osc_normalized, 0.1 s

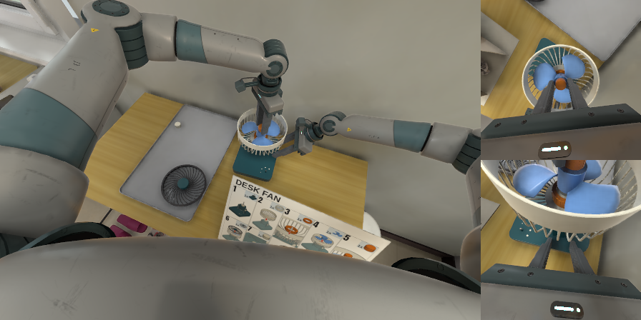R 573 -105 825, 6 59 -80, 100 -10 0, 46. L 576 -29 968, 0 1 -100, 89 45 0, 35. Base. Head 6 60. Camera 118 4 1511, 49 5 -87, 10 -99 0

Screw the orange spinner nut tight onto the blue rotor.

[0.000, 0.000, 0.000, 0.000, 0.000, 0.000, 0.28, 0.003, 0.001, 0.000, 0.000, 0.000, 0.000, 0.41, 0.000, 0.000, 0.000, 0.000, 0.000]
